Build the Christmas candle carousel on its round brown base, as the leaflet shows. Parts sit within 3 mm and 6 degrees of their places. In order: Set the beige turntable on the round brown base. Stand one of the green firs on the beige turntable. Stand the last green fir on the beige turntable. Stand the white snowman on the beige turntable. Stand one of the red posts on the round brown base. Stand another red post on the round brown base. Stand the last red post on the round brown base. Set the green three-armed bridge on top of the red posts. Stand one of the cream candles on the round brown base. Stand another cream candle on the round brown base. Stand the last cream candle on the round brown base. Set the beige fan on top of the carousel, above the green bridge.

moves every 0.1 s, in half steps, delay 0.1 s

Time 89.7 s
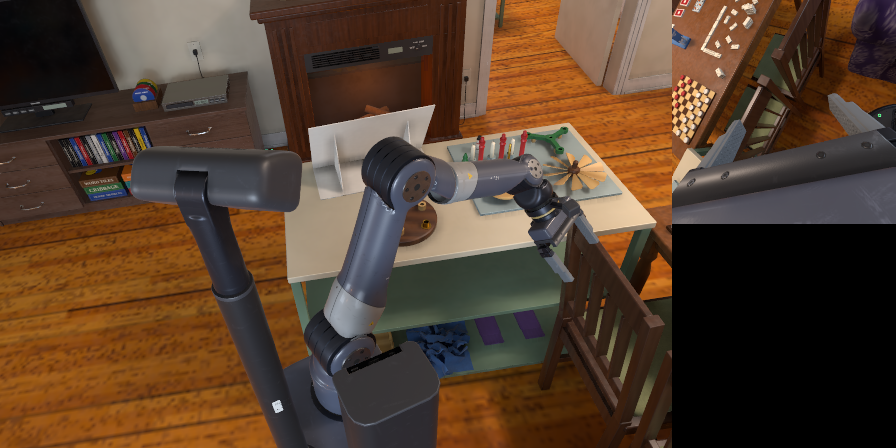C542 R611706436555575463434512426110e515624417

hold
R498500500 B500501499
B502503498
B504506495
R498498500 B506509492
B507513490
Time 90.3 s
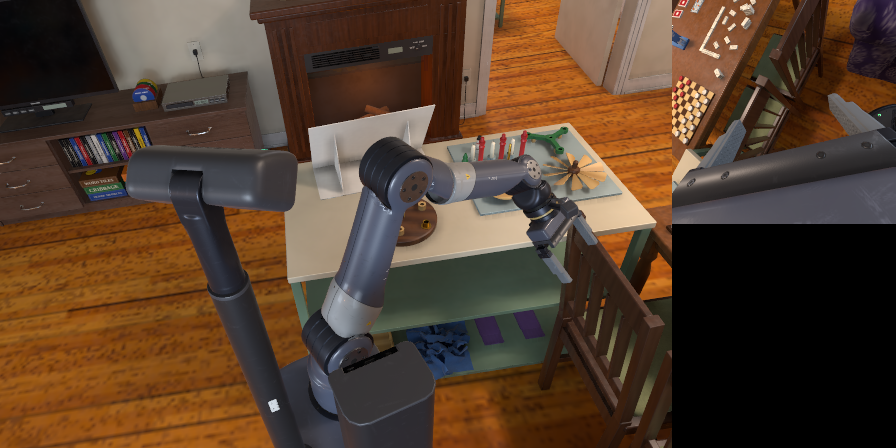C542 R609706435554575463433512427110e514624417

B509516488
B511518485
B513521483
B515524481
B517527478
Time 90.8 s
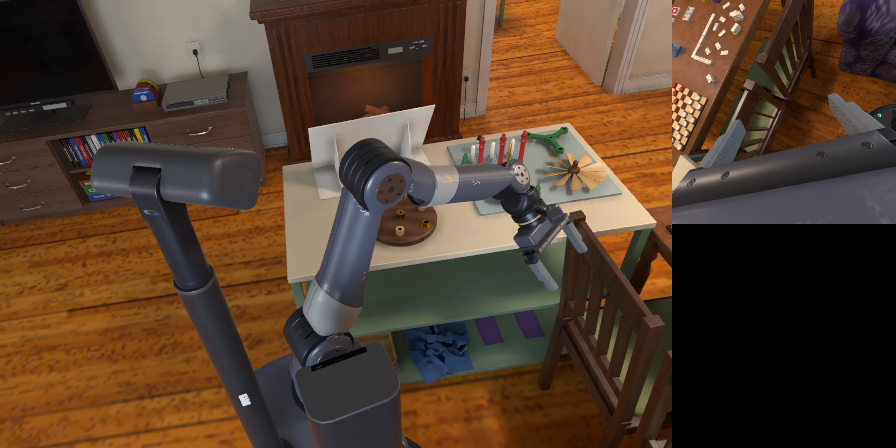C542 R601706430552575460429512430110e505624418

B518530476
B519532474
B521535472
B524538469
B525540467
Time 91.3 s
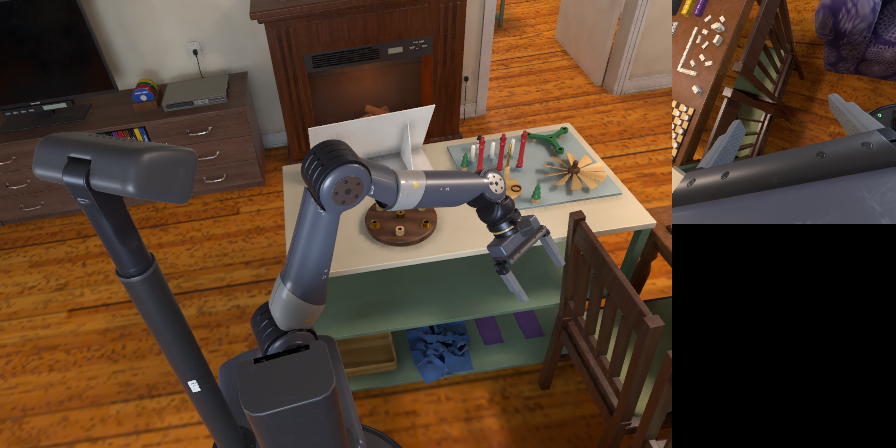C542 R585706422548575455423512438110e489624419

B526542466
B528545464
B530547462
B531549459
B531550459
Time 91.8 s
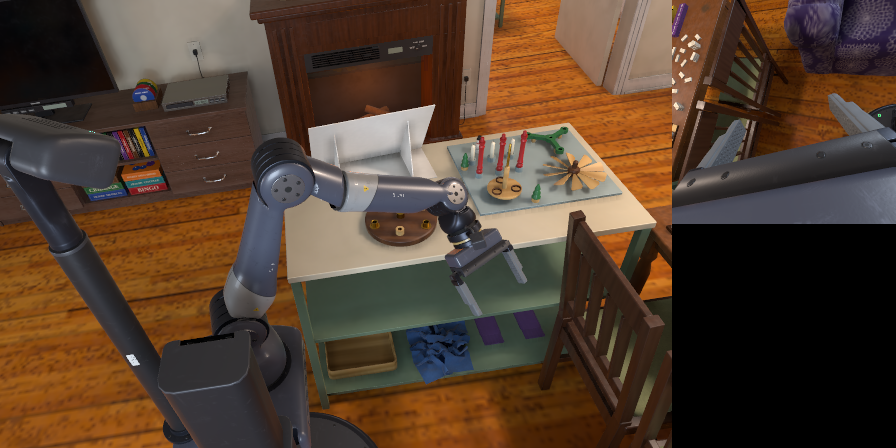C542 R561706414541575449415512449110e466624425

B533552458
B535554456
B536556454
B537557452
B537558452
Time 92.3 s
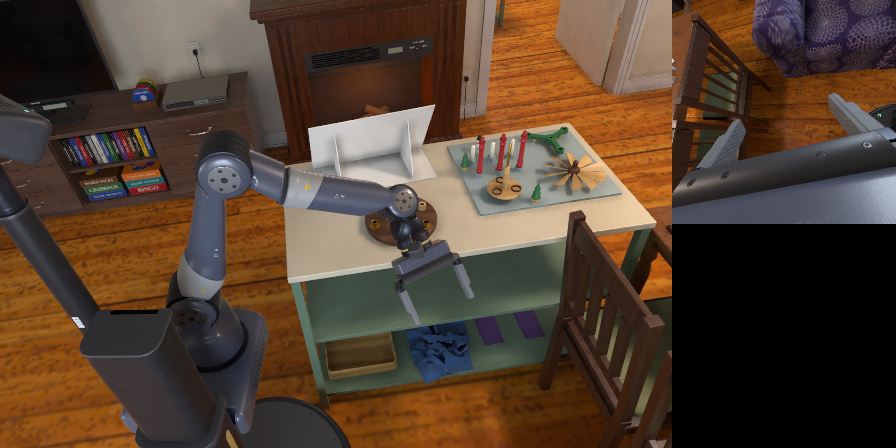C542 R532706409532575442408512464110e440624435

B538560451
B539561450
B540561449
B541563448
B540562449
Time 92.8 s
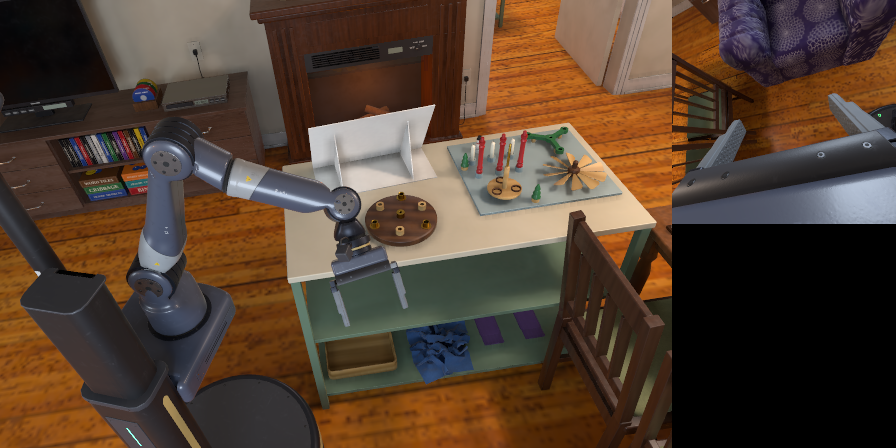C542 R497706409521575437402512482110e413624452

B540563449
B541563448
B541563448
B542564447
B541563448
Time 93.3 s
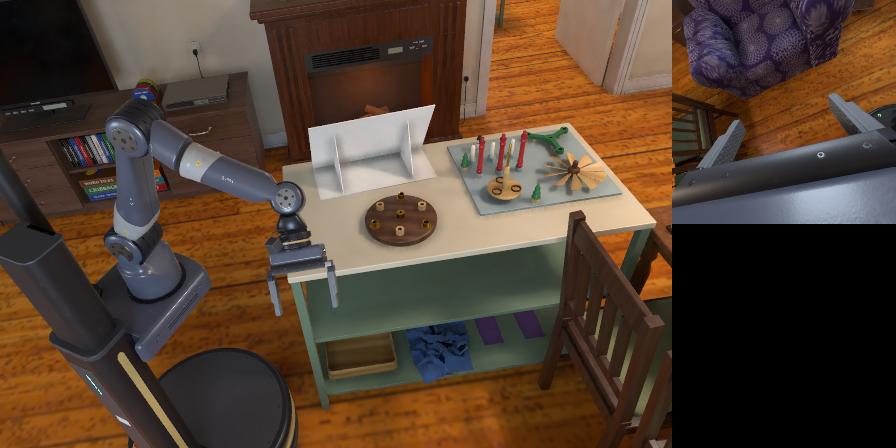C542 R462706417508575435401512502110e388624475

B540562449
B541564447
B540562449
B541563448
B539561450
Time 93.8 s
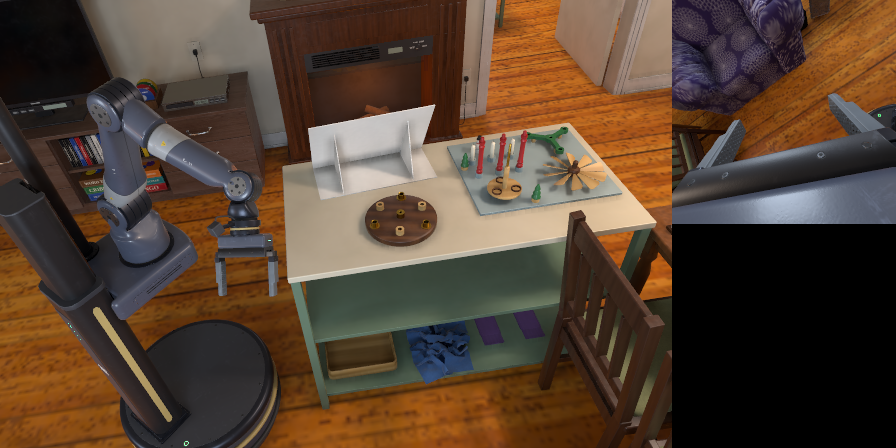C542 R429706431495575434403512521110e368624502

B539561450
B538559452
B538559451
B537557453
B535555455
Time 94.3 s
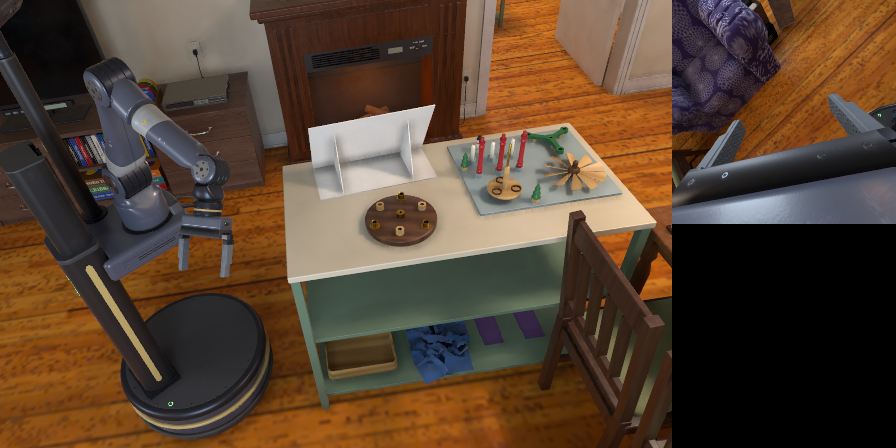C542 R401706450482575436409512539110e354624532

B534554456
B533552457
B533552457
B532550459
B530547462
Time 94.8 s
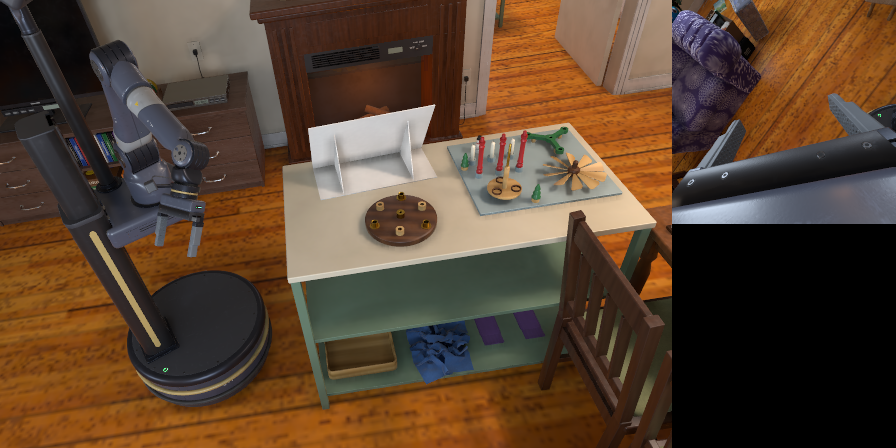C542 R378706472471575441417512555110e347624565

B528544464
B526542466
B525540467
B523537469
B521535471
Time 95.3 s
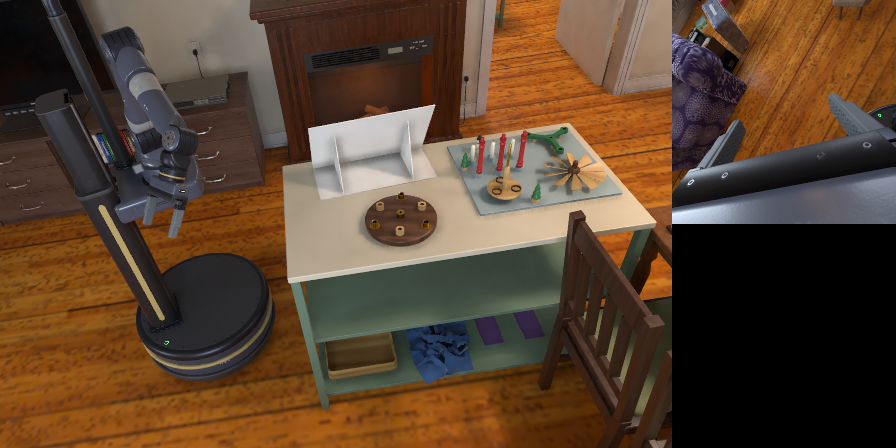C542 R366706490465575444424512564110e345624583

B520533473
B519531476
B517528478
B514524481
B513521483
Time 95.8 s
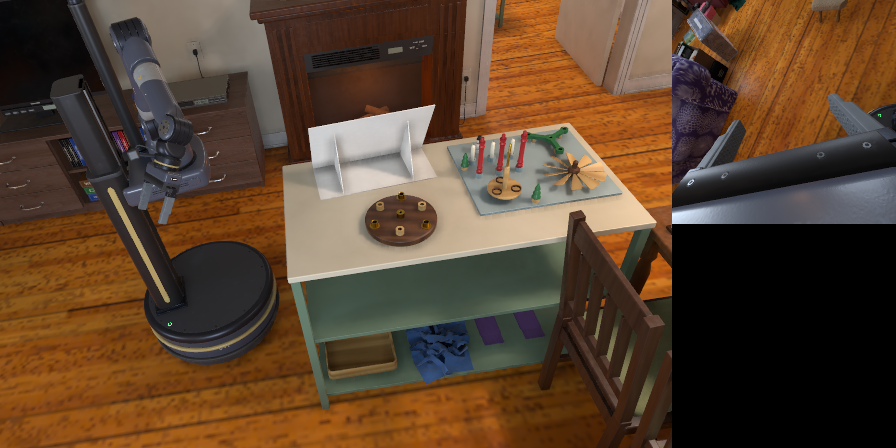C542 R357706504459575448431512571110e345624600

B511518485
B509515487
B508513490
B506510493
B504507495
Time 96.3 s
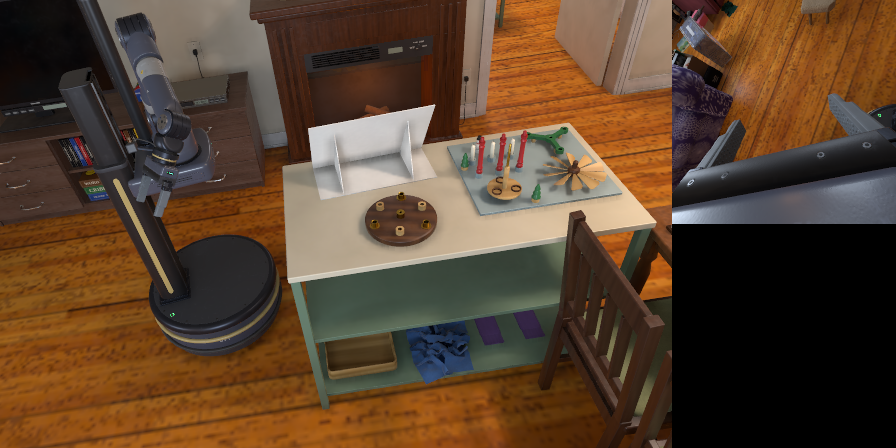C542 R353706512457575450434512574110e346624609

hold
hold
hold
hold
hold
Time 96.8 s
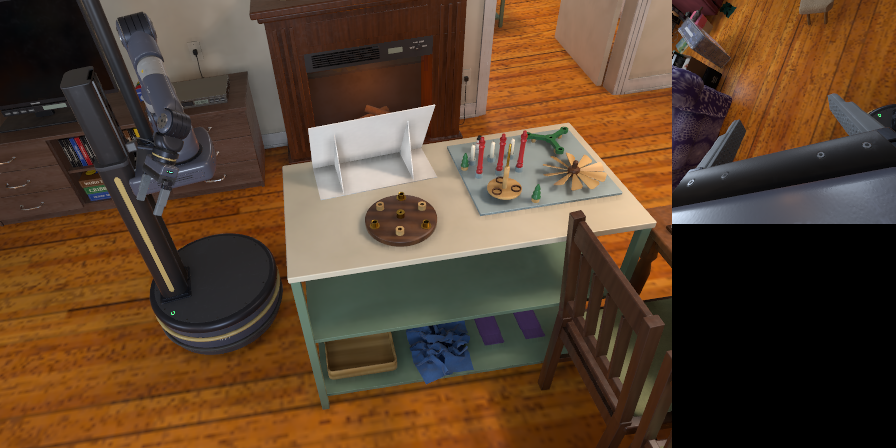C542 R353706513457575450435512575110e347624611

R501494502
R501482502e500482500
R501466502e500464500
R498458501e500456500
R498462501e499460498
R501470502e500470500
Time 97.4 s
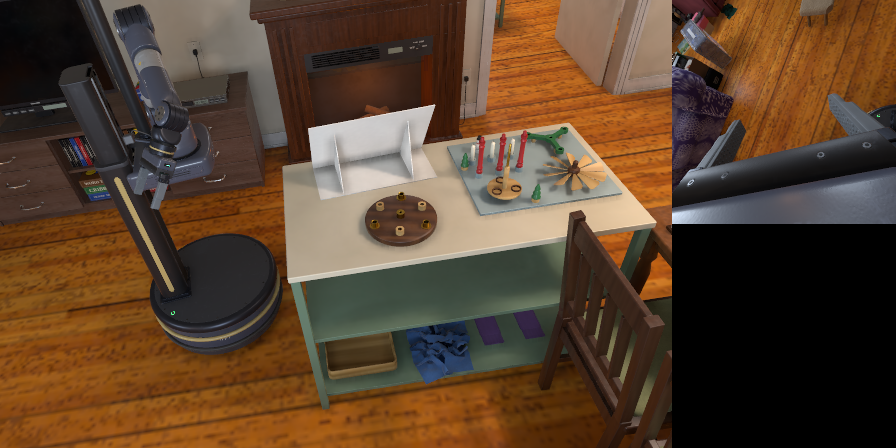C542 R353700513457575450435512575110e346618611

R501488502e502486499
hold
hold
hold
B501502498
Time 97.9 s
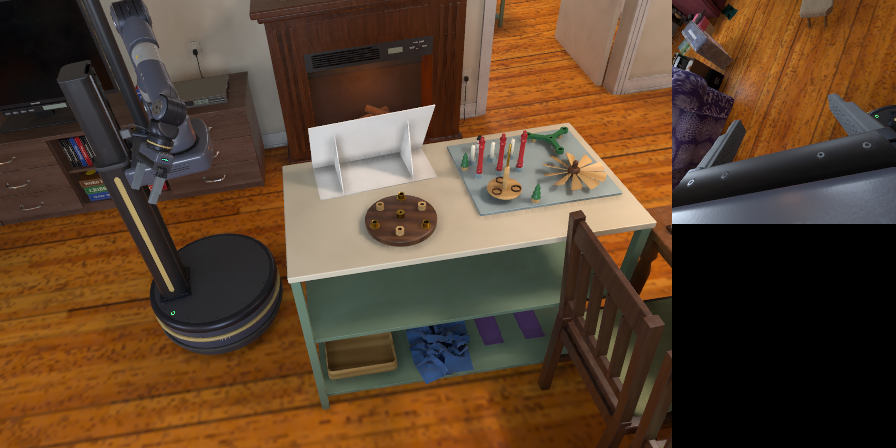C542 R353696513457575450435512575110e347614611

B504508491
B508516483
B512523474
B515530466
B519537458
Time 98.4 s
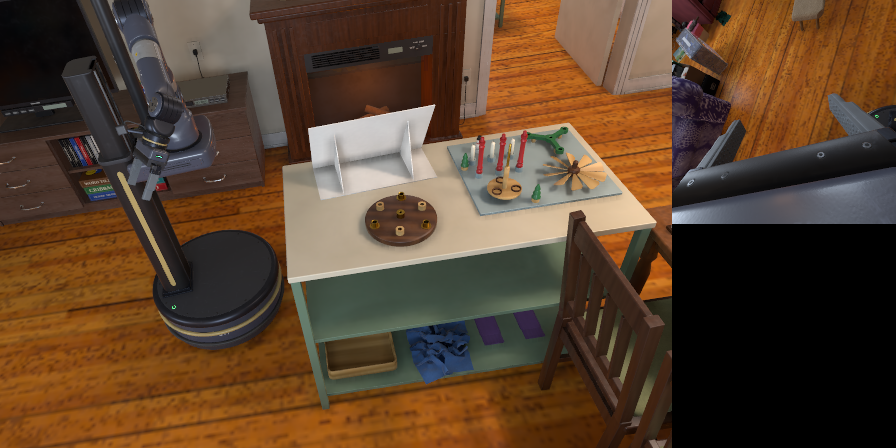C542 R347696519454575453440512579110e346614616

B522543452
B525547447
B528552441
B531556435
B532558434
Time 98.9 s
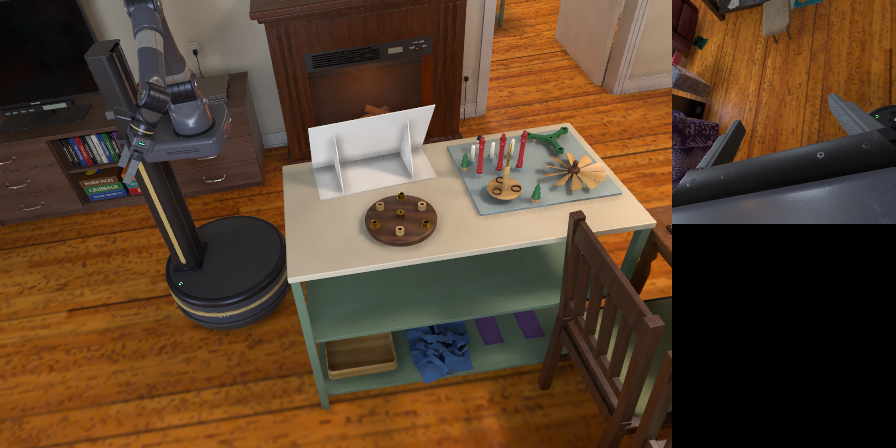C542 R329696544445575463457512589110e348614637

B533560431
B534562429
B534560431
B533560432
B532559432
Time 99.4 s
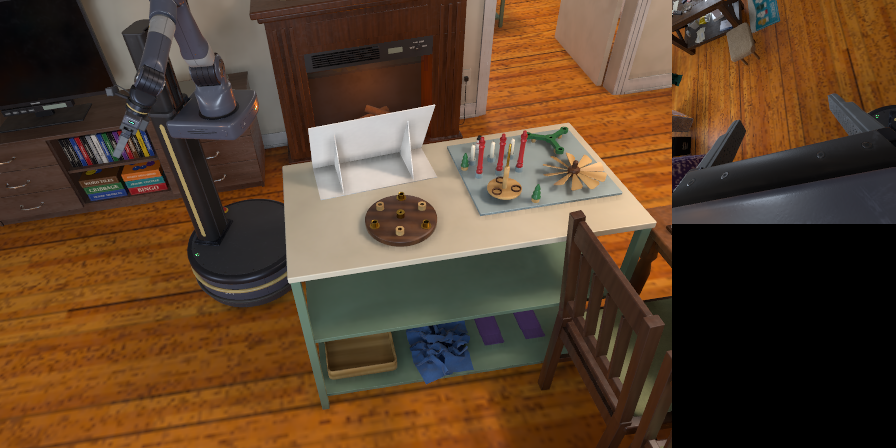C542 R315696579438575479481512598110e357614664

B530554437
B528550442
B526547446
B522542453
B518536460
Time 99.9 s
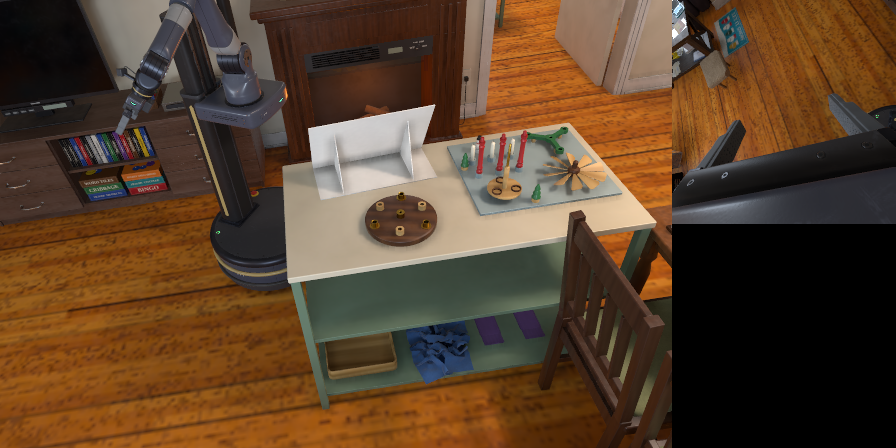C542 R310696612434575493504512599110e371614686

B515530466
B511523474
B507515483
B503507492
B502503497
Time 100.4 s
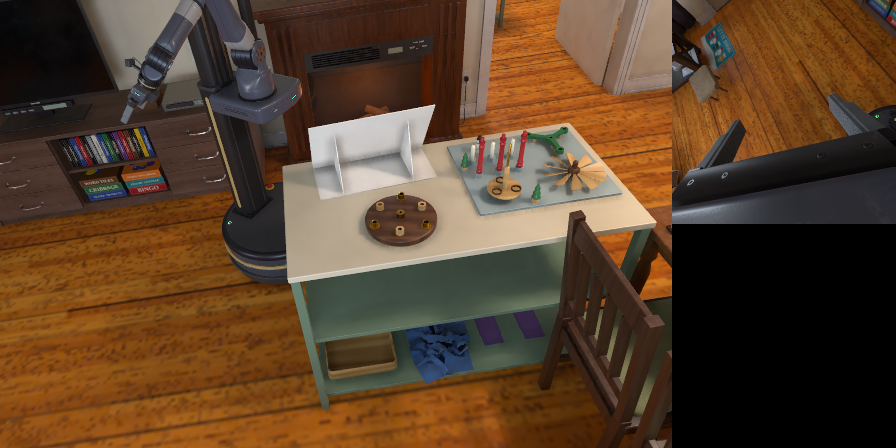C542 R311696627434575500514512598110e379614695

B504506494
B507513488
B510521482
B514527477
B517532472
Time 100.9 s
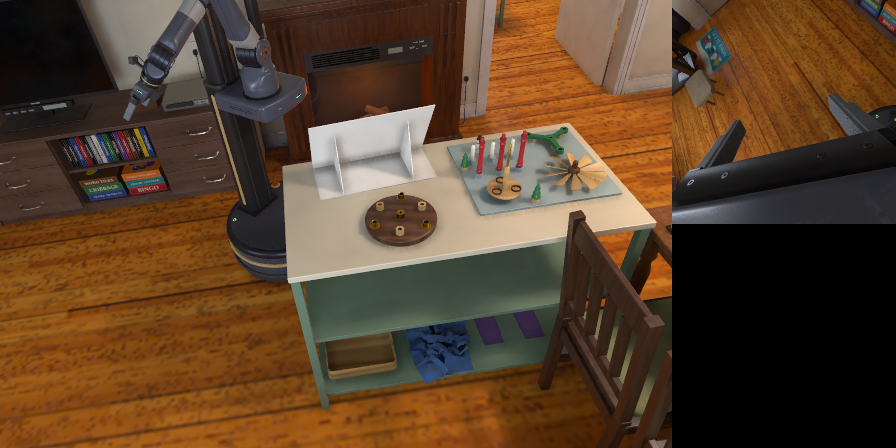C542 R312696634434575503518512598110e383614699

B520537466
B523542461
B526546458
B528550454
B530553451
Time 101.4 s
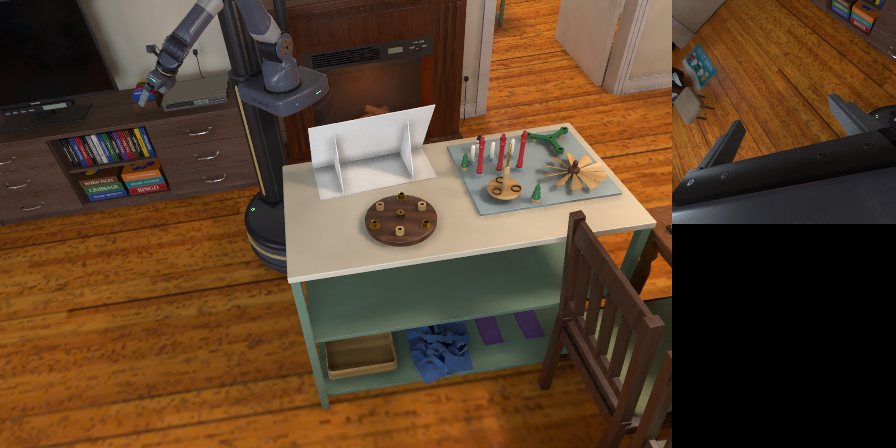C542 R321696656435575512532512594110e400614709

B532556448
B533559446
B534560445
B535561443
B536562442
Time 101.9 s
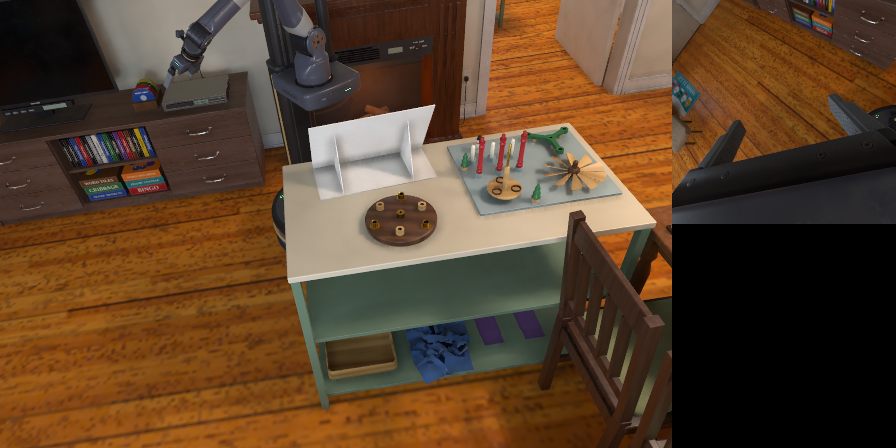C542 R339696685439575525550512586110e426614721

B535562443
B535561444
B534560445
B533558446
B531555449
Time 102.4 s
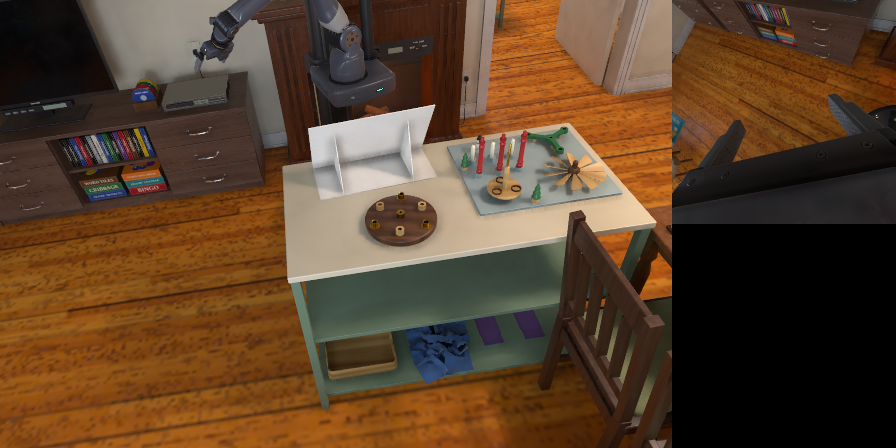C542 R364696711446575538567512573110e457614727

B529552452
B527548456
B524543461
B521538465
B518533470
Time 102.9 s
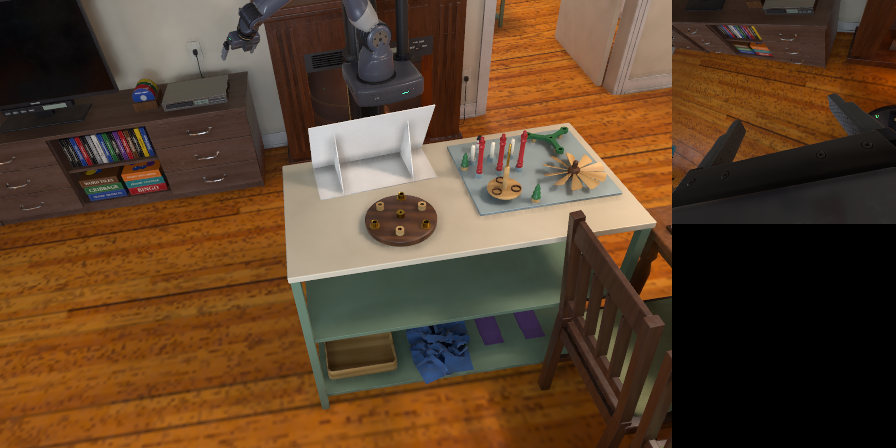C542 R387696727453575546579512561110e483614727

B515528474
B512522480
B508516485
B505510491
hold
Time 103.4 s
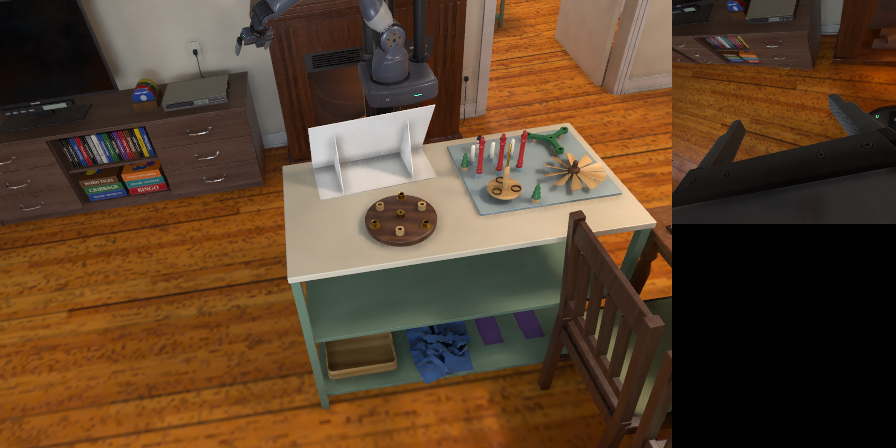C542 R399696733457575550583512554110e496614726

hold
hold
hold
hold
R508500494500498500500
R518500486502494499500
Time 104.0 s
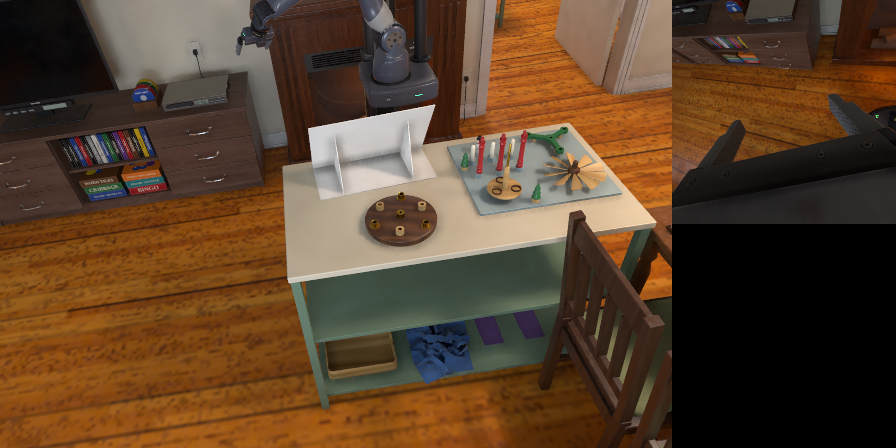C542 R399696733457575550583512554110e496614726

R529500478504490498500
R539500468504486498500
R553500456504478500500
R566498444507472501500
R571494437505468502500
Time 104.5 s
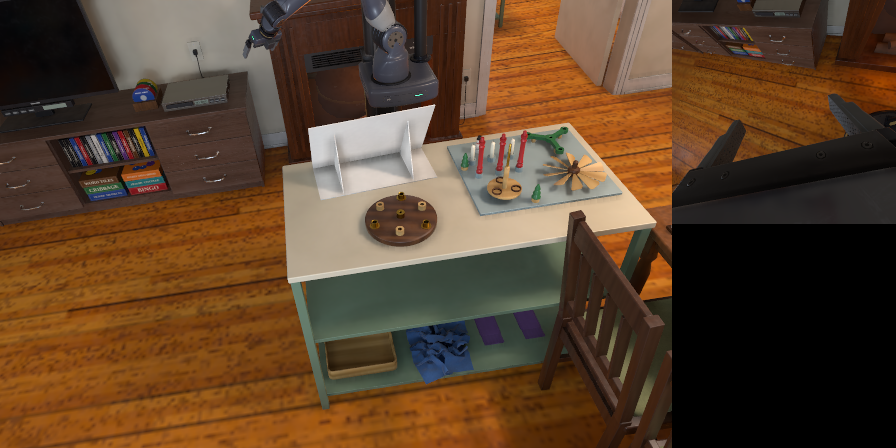C542 R407696726452574547576509564110e504611725

R571492437505466504500
R570492440505464504500
R567490439503462505500
R560490443501464506500
R558490444502464508500
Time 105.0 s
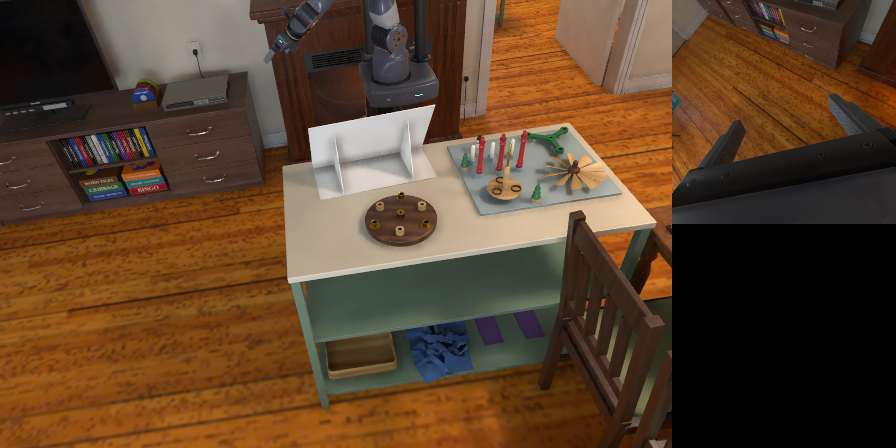C542 R426694709436570532551508586110e522606729

R555490446502464508500
R556490447499462507500
R554492448499464507500
R554492448498464508500
R554492448498464508500
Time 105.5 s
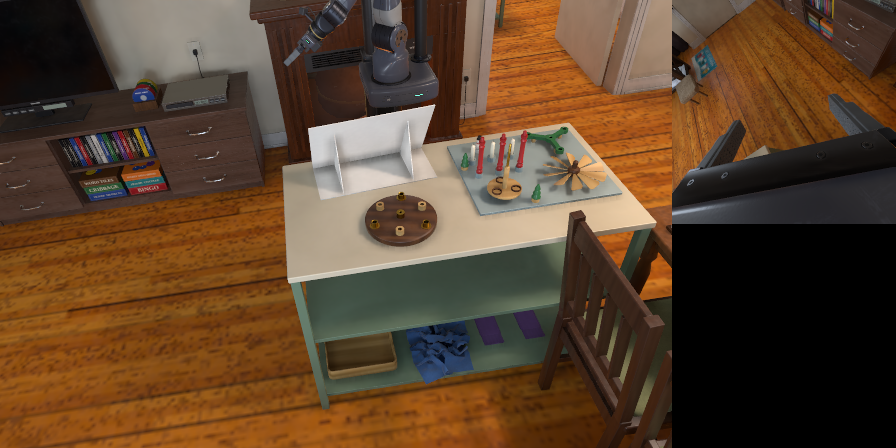C542 R442692694423564508518510598110e535605739

R552492449498464508500
R553492447498462508500
R552494449497464506500
R553494451498464505500
R555494450498462505500
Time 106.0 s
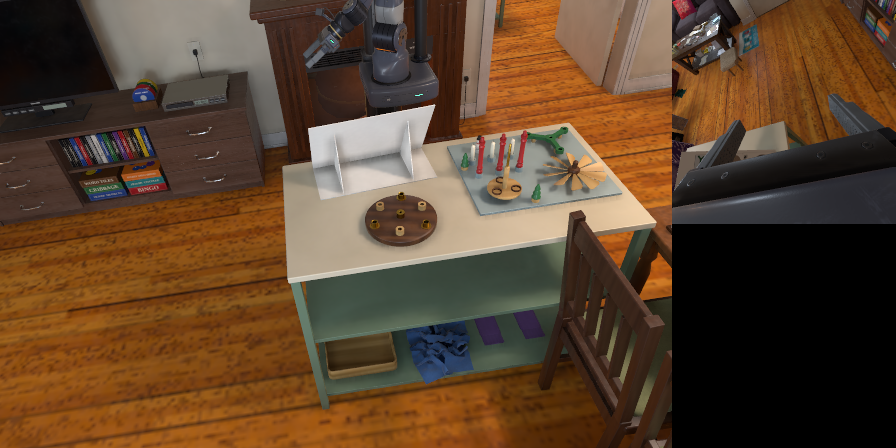C542 R457690680421558479483512598110e541606749

R556494447497462506500
R556496447497464506500
R558498448498464505500
R559496450500462504500
R561498449500462504500
